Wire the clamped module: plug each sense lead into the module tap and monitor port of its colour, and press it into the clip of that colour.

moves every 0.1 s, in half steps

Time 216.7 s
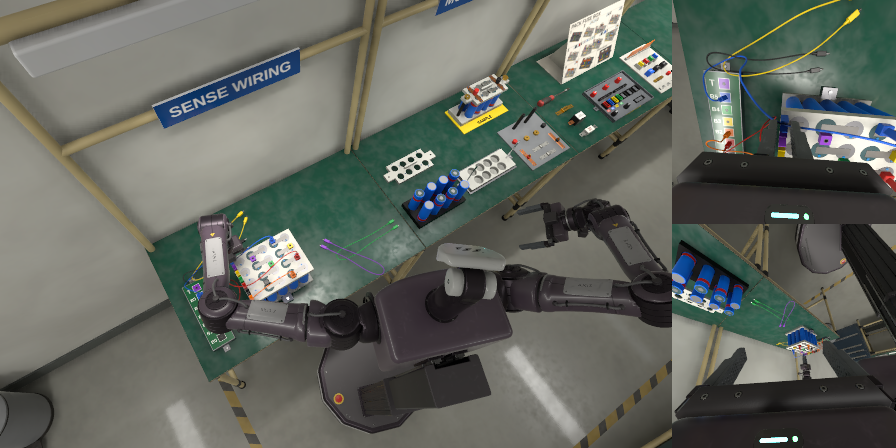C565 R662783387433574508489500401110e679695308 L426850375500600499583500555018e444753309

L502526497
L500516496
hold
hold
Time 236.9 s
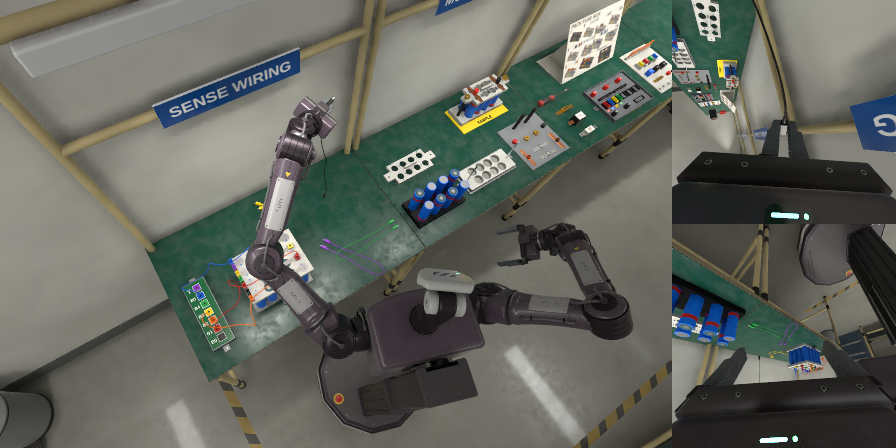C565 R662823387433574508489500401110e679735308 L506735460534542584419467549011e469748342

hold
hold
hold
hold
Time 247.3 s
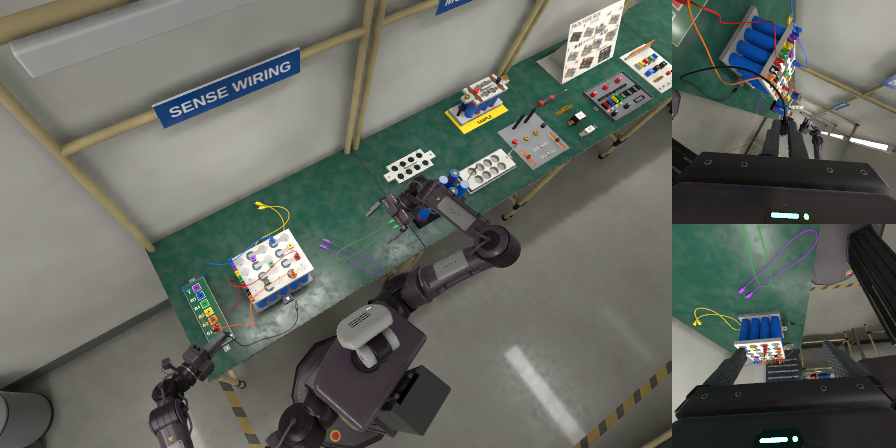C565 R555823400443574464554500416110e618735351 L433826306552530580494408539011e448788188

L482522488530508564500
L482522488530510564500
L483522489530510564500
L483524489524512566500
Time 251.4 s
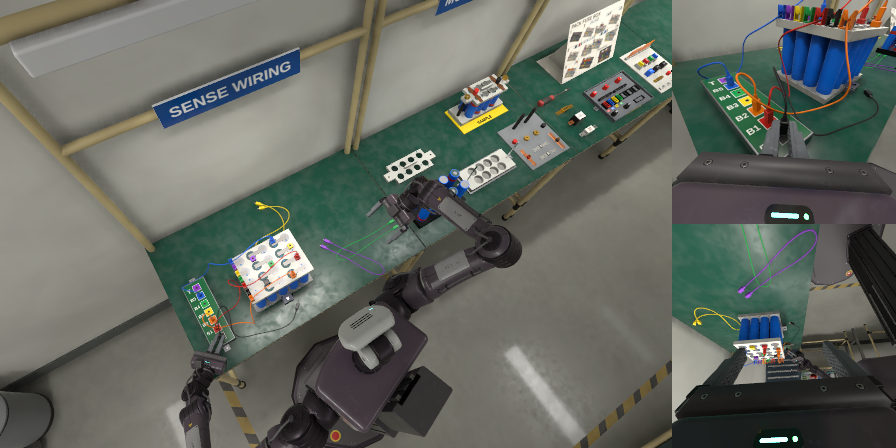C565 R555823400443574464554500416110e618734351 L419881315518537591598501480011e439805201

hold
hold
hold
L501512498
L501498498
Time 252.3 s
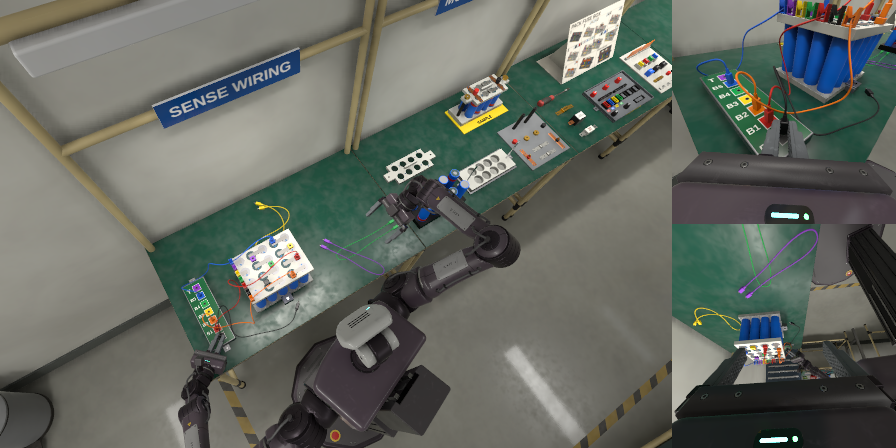C565 R555823400443574464554500416110e618735351 L419881315517541590598500481011e440804200

L501498498
L501500498500500500510
L501500498500500500507
hold
hold
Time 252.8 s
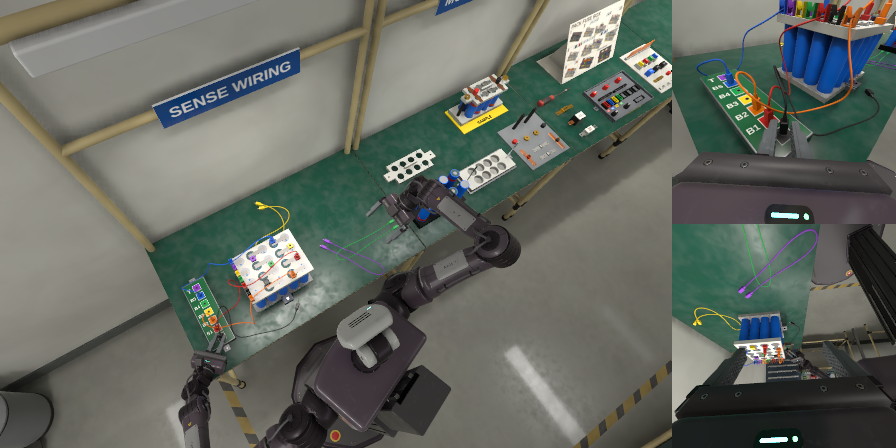C565 R555823400443574464554500416110e618734351 L419882315517541590598500481018e440804200

L502498494
L499480476
L498456458500500500503
L512420460
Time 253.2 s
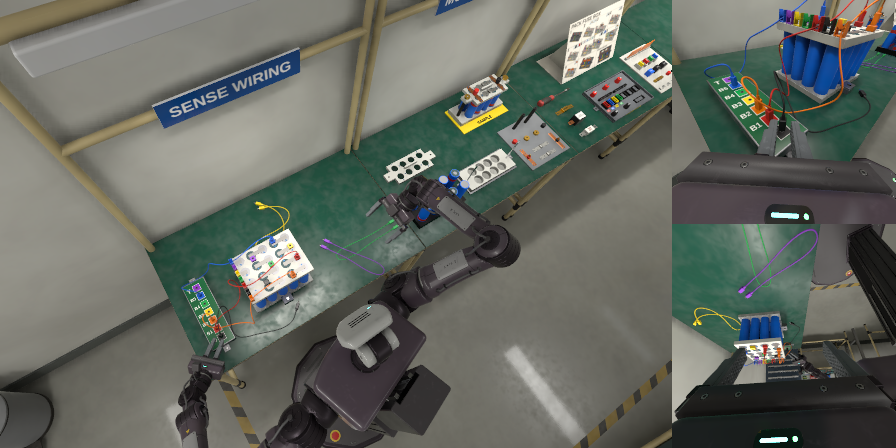C565 R555823400443574464554500416110e618734351 L419875309517541590598500481018e442800196

L531394477501500498500
L551390507501496491500
L563406531502492478500
L562440540504486460500
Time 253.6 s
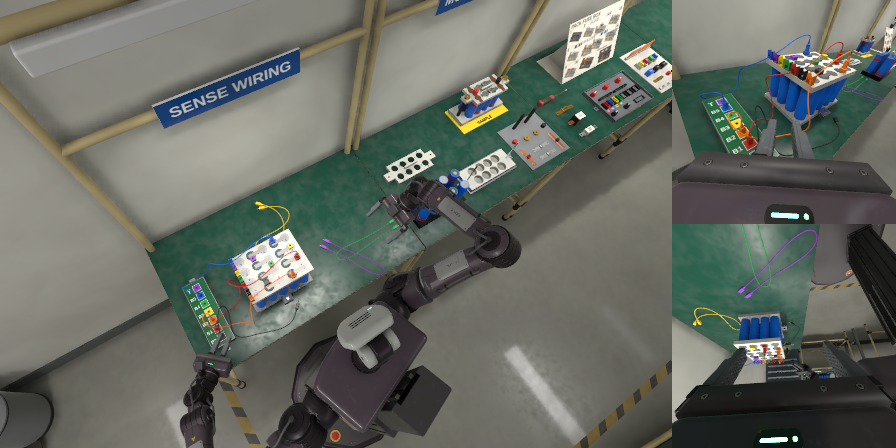C565 R555823400443574464554500416110e618734351 L431853312517538591598489486021e449790187

L556474539505478444500
L555492536506474435500
L557494534507474433500
L557496534504476431500
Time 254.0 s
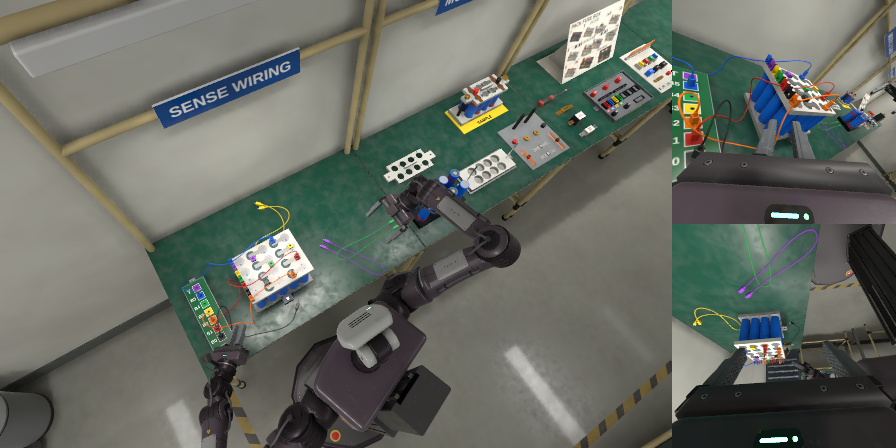C565 R555823400443574464554500416110e618735351 L443851320515526595582444502021e447793189

L555498533500478431500
L555498533495478430500
L555498533492480431500e482522524
L555500533491482432500
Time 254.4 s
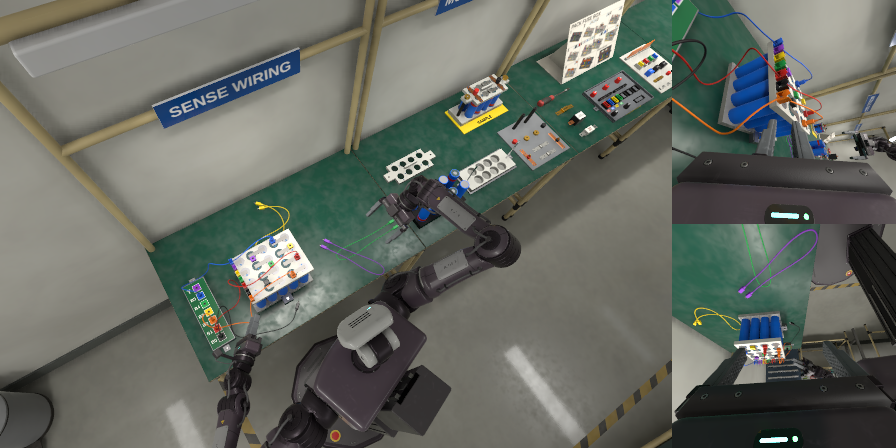C565 R555823400443574464554500416110e618734351 L453851327513523597547413514021e444798193

L553500532490482431500
L554502530485480431500
L554500530481480433500
L553502529480480435500
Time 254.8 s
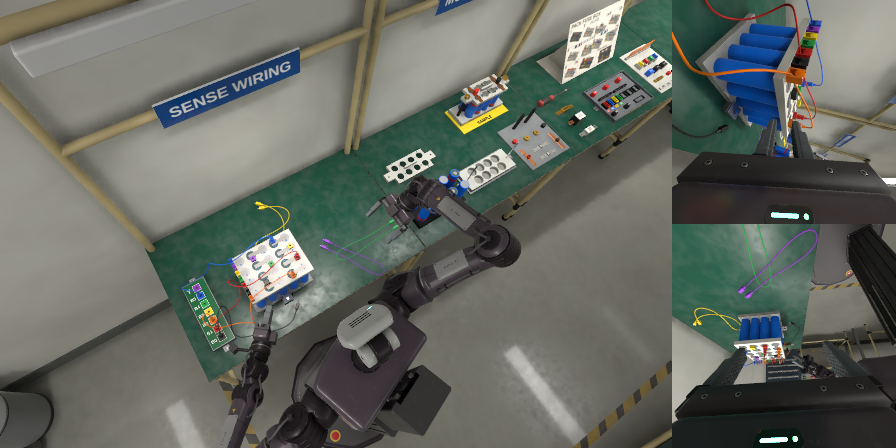C565 R555823400443574464554500416110e618734351 L466851335511528595489405529021e441805199

L551504528477478435500
L549508527475476436500
L546516525474474438500e479530551
L539528521470472440500
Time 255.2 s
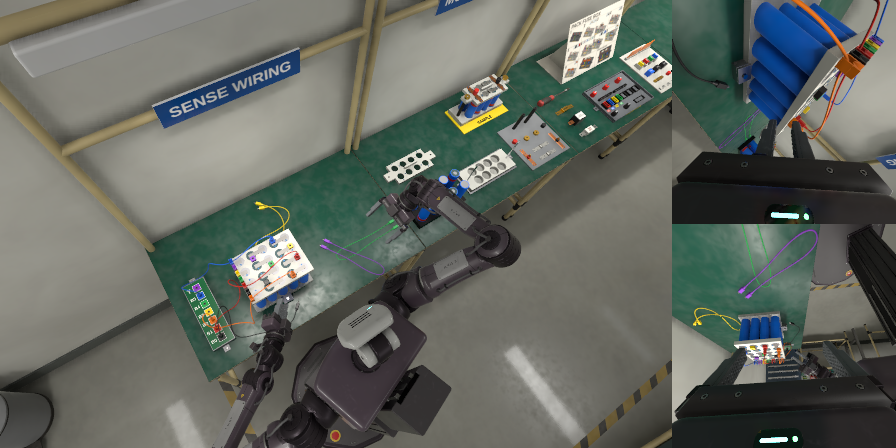C565 R555823401443574464554500416110e618734351 L476855341510541591441429539021e437812208

L531538515466470445500
L528546511463466447500
L527550510463466447500
L525548509465468451500
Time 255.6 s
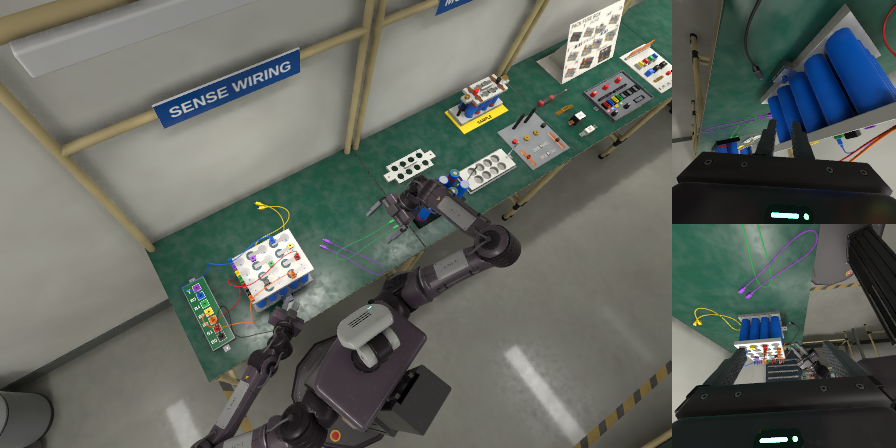C565 R555823401443574464554500416110e618734351 L482863344509558581414464536021e434819222

L524544506469470456500
L521542504473474464500
L516546501478480471500
L510548499488490482500e504514519
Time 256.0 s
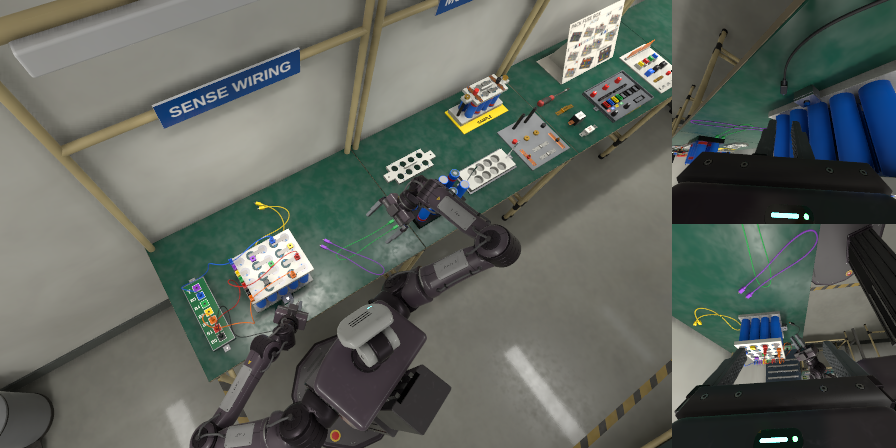C565 R555823401443574464554500416110e618734351 L486875346513572569402498521021e435825232

L506544499495496492500
L501526498
L499508497
hold
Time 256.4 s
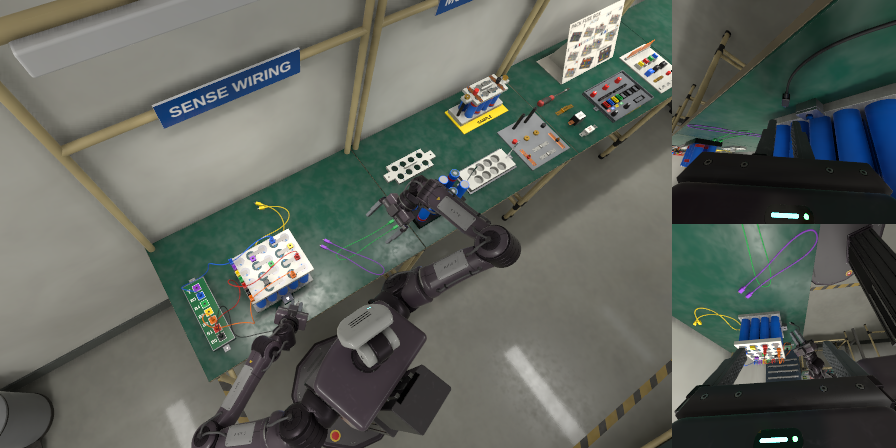C565 R555823401443574464554500416110e618735351 L487880346514572568402500520021e435827233

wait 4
L500500496
hold
hold
hold
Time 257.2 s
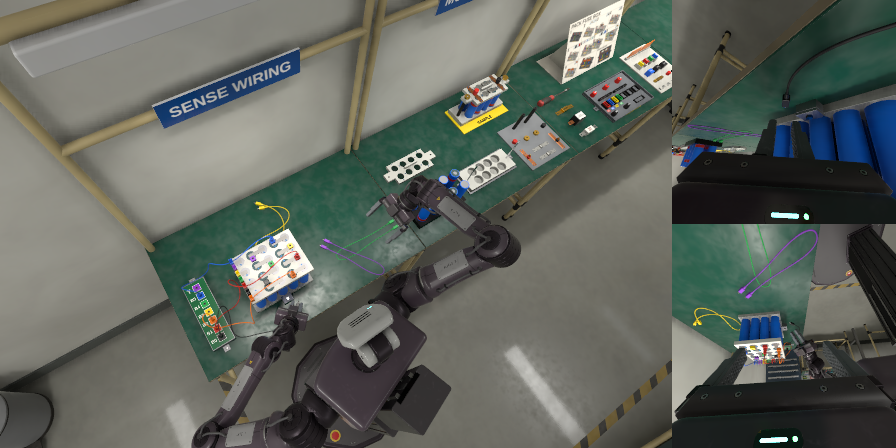C565 R555823401443574464554500416110e618735351 L487880346514572568402500520021e435827232

L498514499
L498528499
L499534497
L499530497501500498500
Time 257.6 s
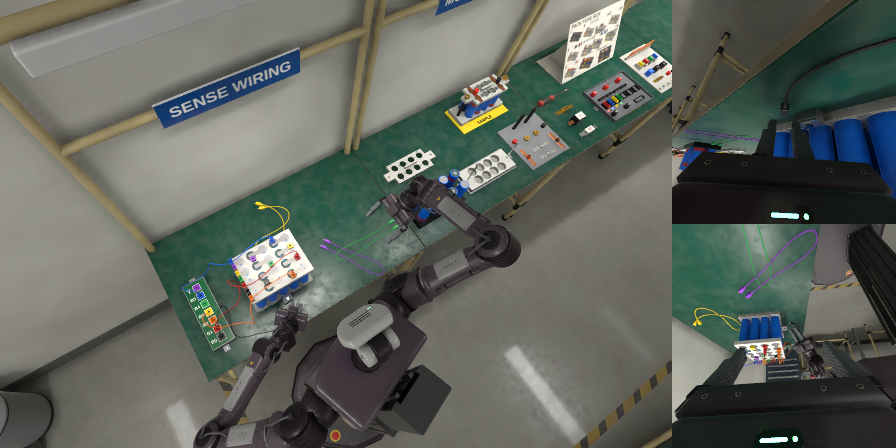C565 R555823401443574464554500416110e618735351 L486885346514572568402500520021e437828232

L501526498
L501520498500500500479
L499512497
hold
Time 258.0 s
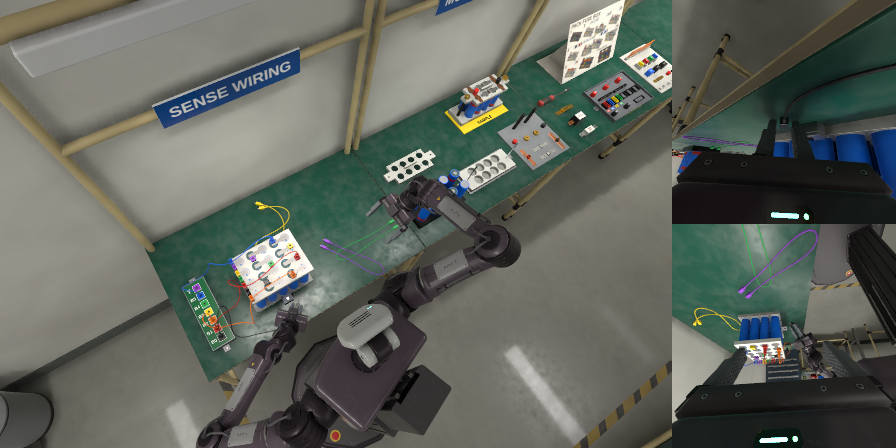C565 R555823401443574464554500416110e618735351 L486890346514572568402500520021e438830231

hold
hold
hold
L501494498
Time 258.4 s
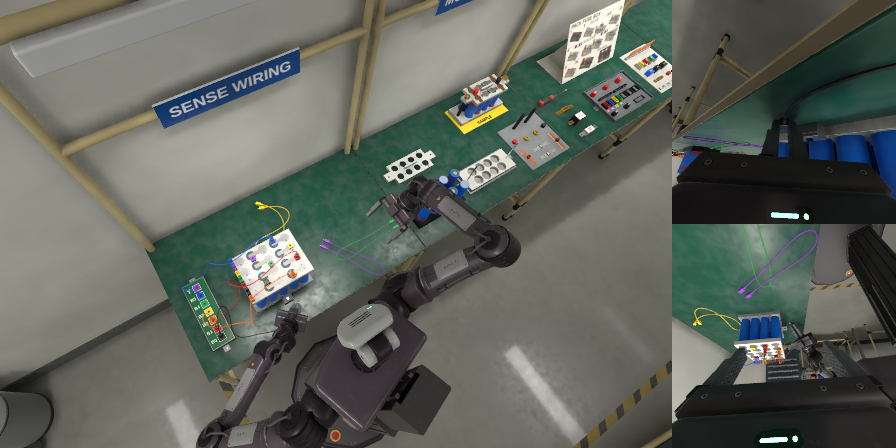C565 R555823401443574464554500416110e618735351 L486890346514572568402500520011e438830231

L501468498
L501436498
L499402497e476466515
L499378497e467454529
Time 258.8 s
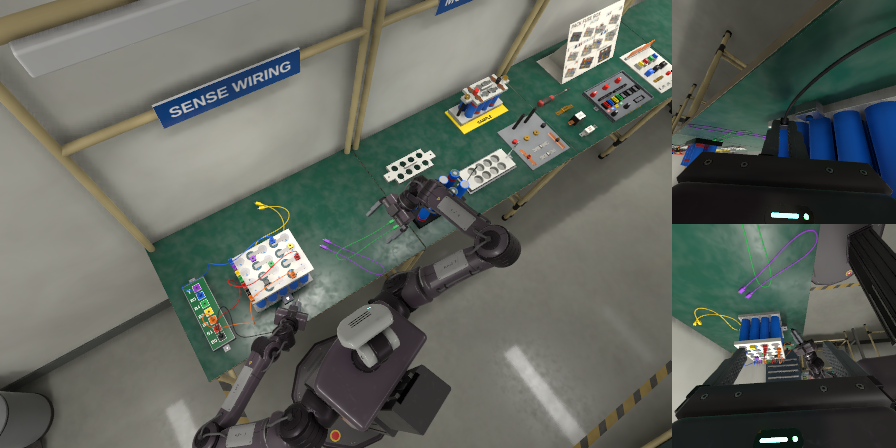C565 R555823401443574464554500416110e618734351 L486877346514572568402500520011e435826233

L493366496501502498500e466446530
L483366494504502498500e468440520
L459374486508504495500
L437384476513506492500
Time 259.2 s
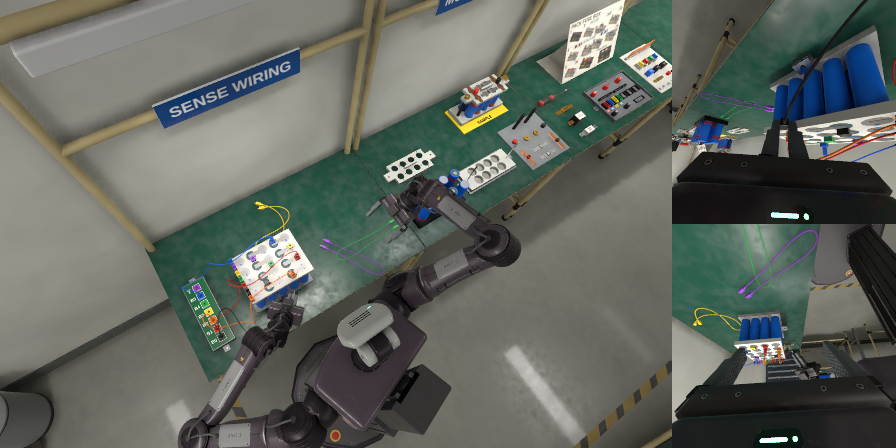C565 R555823401443574464554500416110e618734351 L482849345516569570402501522011e429813234

L417398470519506489500
L405410467522508488500
L399416465525510487500
L396416466525508487500
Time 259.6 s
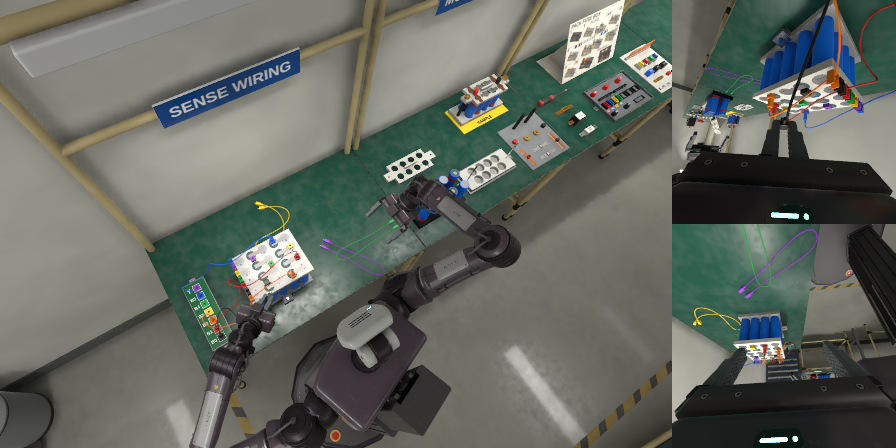C565 R555823400443574464554500416110e618734351 L462828338526556578404506528011e433802210

L397418464523508486500
L397418464522508488500
L397418464524508489500
L400418464525508487500
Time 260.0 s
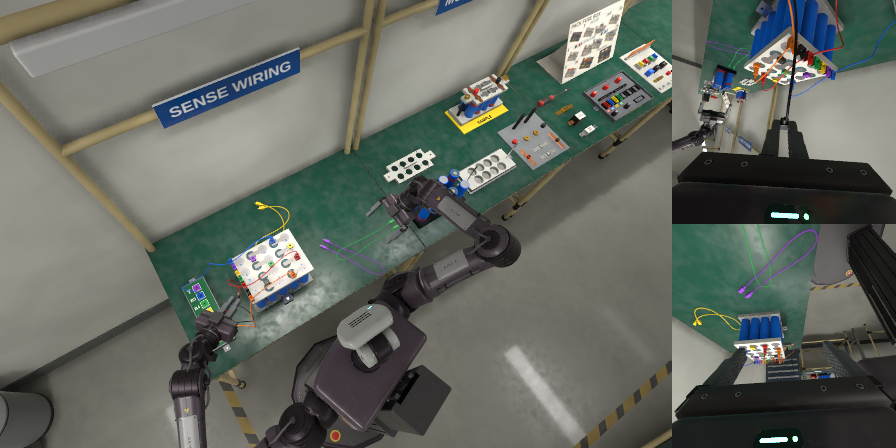C565 R555823400443574464554500416110e618734351 L439810330535539585407509535011e439795199

L400420464523510486500
L398418463523510486500
L398418463523508486500e482498524
L400418464522508488500e476492537
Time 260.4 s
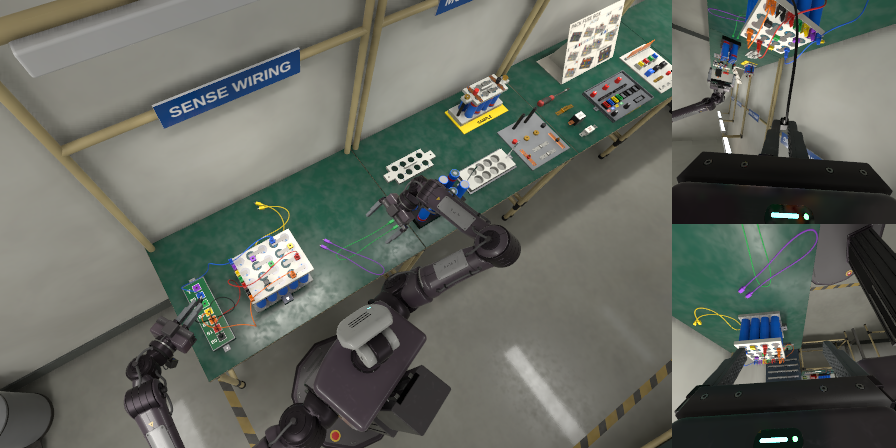C565 R555823400443574464554500416110e618734351 L416793322544520587410511543011e437794201

L400418464524508489500
L409430467521510490500
L454486487502514504500
L502544508484520521500
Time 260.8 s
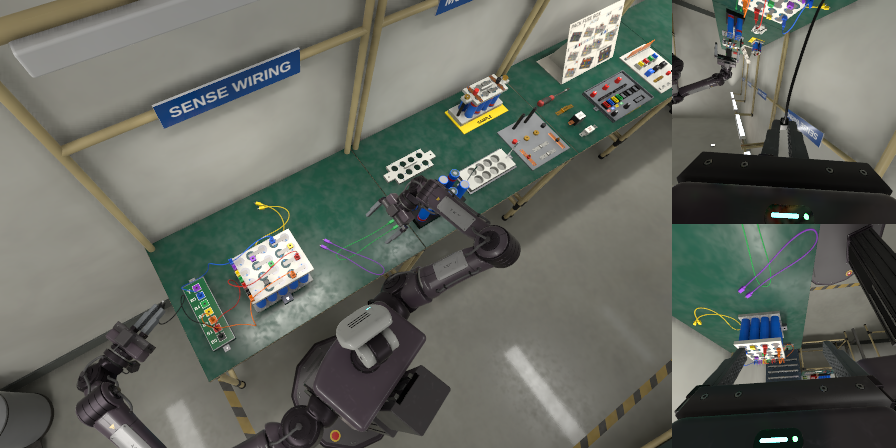C565 R555823400444574464554500416110e618735351 L398781316552508585415510552011e430788212

L525572516477522528500e481430559
L530578517475524531500
L528580516475526531500
L524584515474526533500
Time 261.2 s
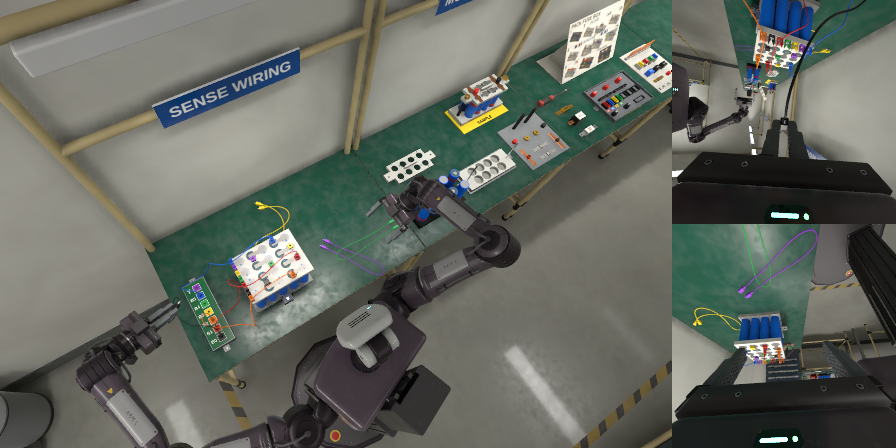C565 R555823400443574464554500416110e618734351 L403798320562534571424502565011e427773225

L525598516469528537500
L533610519466532542500
L546608528471528538500
L562598537477522528500
